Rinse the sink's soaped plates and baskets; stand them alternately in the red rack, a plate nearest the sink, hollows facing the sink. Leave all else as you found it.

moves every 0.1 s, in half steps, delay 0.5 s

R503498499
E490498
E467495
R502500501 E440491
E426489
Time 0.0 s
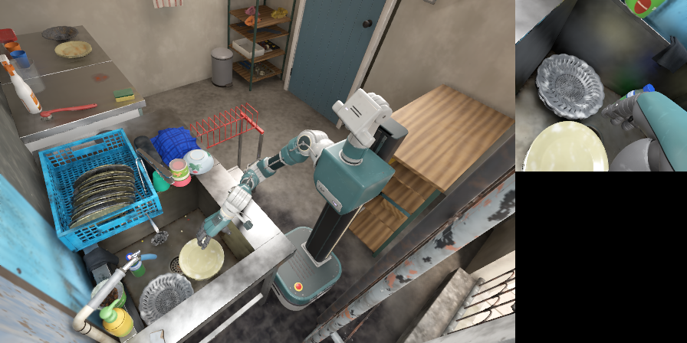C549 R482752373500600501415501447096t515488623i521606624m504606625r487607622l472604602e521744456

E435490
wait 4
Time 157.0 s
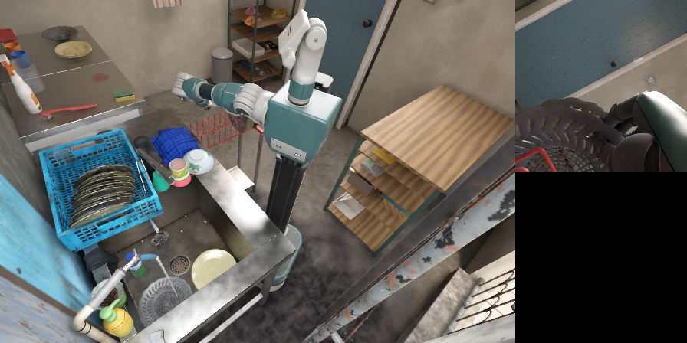C549 R487741588563574524534446577000t517559619i521570625m504568625r487566622l472568609e441660496

hold
Rt500511494i499487497m500492497
Rt500505498i500494499m500496499
Rt500499500i501500500m500501500
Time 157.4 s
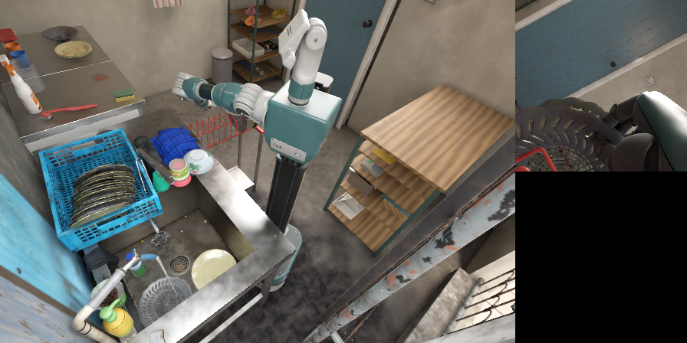C549 R487741587563574524534446577000t517559619i521570625m504568625r487566622l472568609e441660496

Ri500501500r500501500l500501500
Rt500498500i500501500m500501500r500502500l500502500
Rt500497500i500501499m500502499r500503500l500504500
Rt500496501i500503500m500504500r500505500l500505500
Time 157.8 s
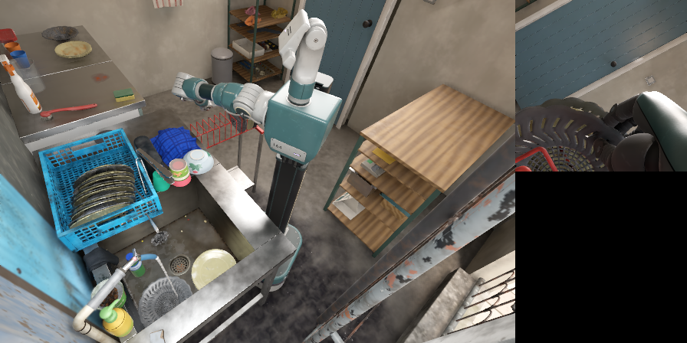C549 R486741587563574524534446577000t517559619i521570625m504568625r487566622l472568609e441660496

Rt498475504i500511500m500510500r500509500l500509500
Rt498465505i500515501m500514501r500512500l500512500
Rt498465504i500513500m500513500r500512500l500512500
Ri500506500m500507500r500506500l500506500
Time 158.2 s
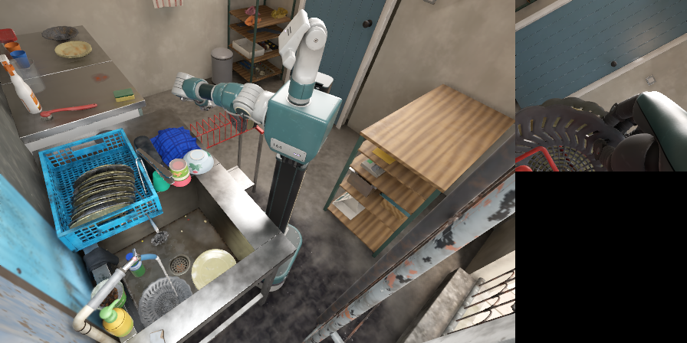C549 R486741587563574524534446577000t517557619i521573625m504570625r487567622l472569609e441660496

Rt500489500i499500500m500501500r500501500l500500499
Ri499497500m500497500l500498500
Rt500497500i500496500m500496500
Ri500496500m500495500
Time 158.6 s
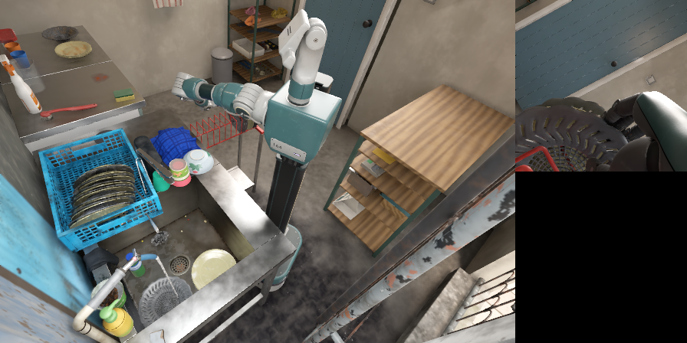C549 R486741587563574524534446577038t515530624i522585626m504582625r487578622l472581610e441660496

R500496496i500496500
R500494496i500495500
R494486496
R486474496i500498500
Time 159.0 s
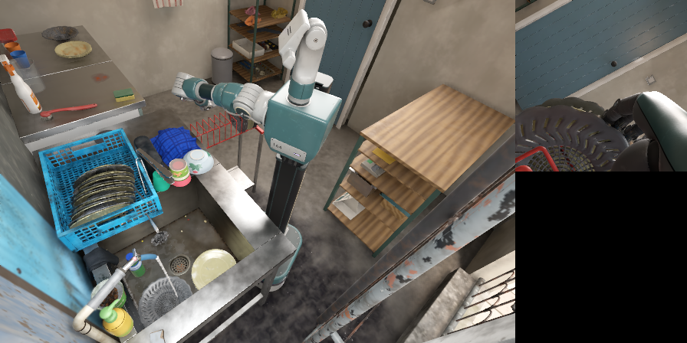C549 R486741587563574524534446577056t515515624i521587626m504584625r487581622l472583609e441660496

R478454495500500498500
R472434493500498498500
R475418481500502500500
R487412460500506502500
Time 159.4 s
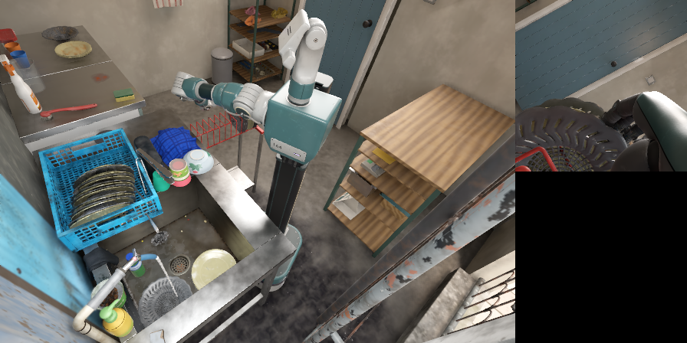C549 R486740587563574524534446577053t515513624i521582626m504581625r487581622l472583609e441660496

R508430428498518502500
R529460397494528504500
R545490379490536504500
R551508371490540504500
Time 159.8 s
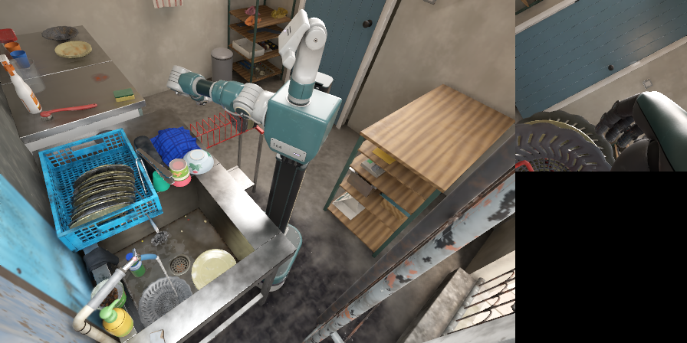C549 R481730586563574524533446577052t515513624i521580626m504580625r487581622l472583609e438653494

R553520369488542502500
R553524369486540500500
R550526367486538500500
R550526367486538498500e504492506
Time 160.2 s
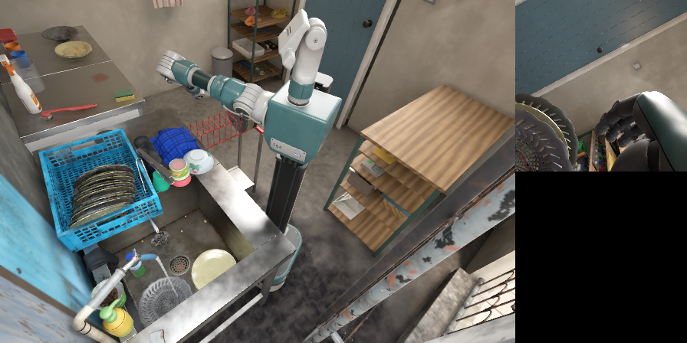C549 R484718570563576513546449573052t515513624i521580626m504580625r487581622l472583609e433635488

R546526365486536496500e504498508
R542526365484534496500e504506510
R540524363484532494500
R538524361484530494500
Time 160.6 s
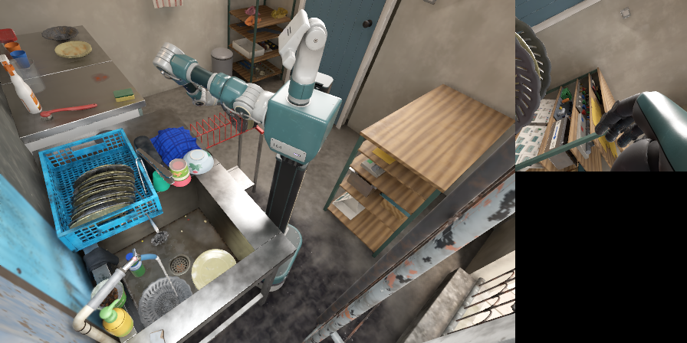C549 R494722543562577490565456562052t515513624i521580626m504580625r487581622l472583609e432628486

R534522361486528494500
R532520361486528494500
R528518359486526494500
R524516357486522494500
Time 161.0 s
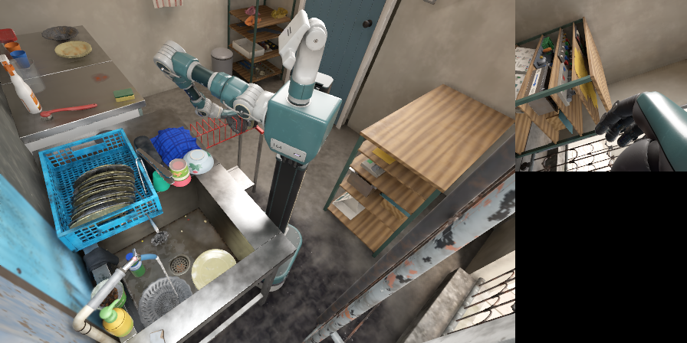C549 R503727514558574467578460548052t515513624i521580626m504580625r487581622l472583609e433627487

R520512357486520494500
R516510356486518494500
R510506356488516496500
R506504356488514498500
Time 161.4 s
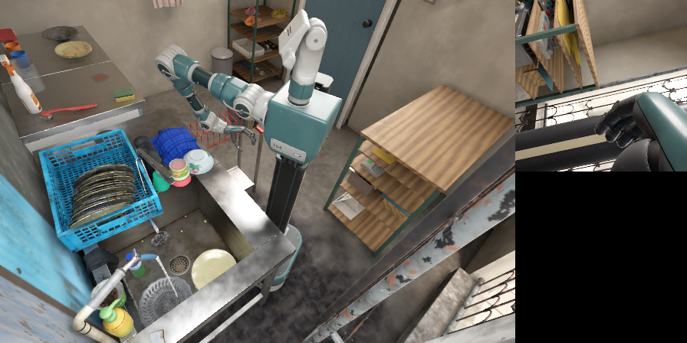C549 R509731485553568449585461536052t515513624i521580626m504580625r487581622l472583609e433630488

R502502356488510500500
R498500356490508500500
R492498356490506504500
R486498358488504508500
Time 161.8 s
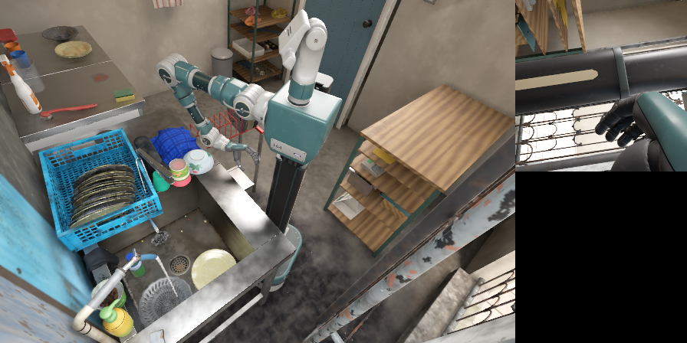C549 R512733455548561436587461528052t515513624i521580626m504580625r487581622l472583609e433638488

R480500358486502514500
R476502361484500518500
R470506363483496524500e488548436
R464510367481492531500
